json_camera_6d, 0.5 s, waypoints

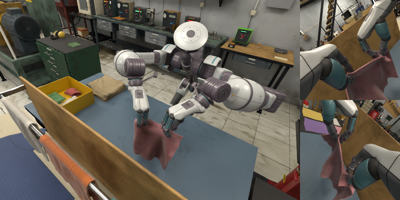R -39 100 739, -4 82 57, 16 57 -81, 0, tips 22 52 151, 32 70 155, 6 68 153. L 80 131 658, -32 83 47, 82 -1 58, 0, tips 22 -50 152, 31 -69 154, 6 -64 153. Base. Camera 825, 5 -79 -61
{"right": {"position": [-0.039, 0.100, 0.739], "rotation": [0.987, -0.057, 0.150, 0.156, 0.568, -0.808], "gripper": 0.000, "thumb": [0.022, 0.052, 0.151], "index": [0.032, 0.070, 0.155], "middle": [0.006, 0.068, 0.153]}, "left": {"position": [0.080, 0.131, 0.658], "rotation": [-0.479, -0.564, 0.673, 0.818, -0.009, 0.575], "gripper": 0.000, "thumb": [0.022, -0.050, 0.152], "index": [0.031, -0.069, 0.154], "middle": [0.006, -0.064, 0.153]}, "base": [0.000, 0.000, 0.000]}

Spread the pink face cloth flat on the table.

{"right": {"position": [-0.114, 0.111, 0.738], "rotation": [0.981, -0.074, 0.179, 0.189, 0.561, -0.806], "gripper": 0.000, "thumb": [0.025, 0.074, 0.141], "index": [0.029, 0.051, 0.147], "middle": [0.007, 0.062, 0.150]}, "left": {"position": [0.006, 0.136, 0.652], "rotation": [-0.485, -0.556, 0.675, 0.815, -0.009, 0.579], "gripper": 0.001, "thumb": [0.025, -0.075, 0.141], "index": [0.029, -0.050, 0.146], "middle": [0.006, -0.059, 0.150]}, "base": [0.000, 0.000, 0.000]}
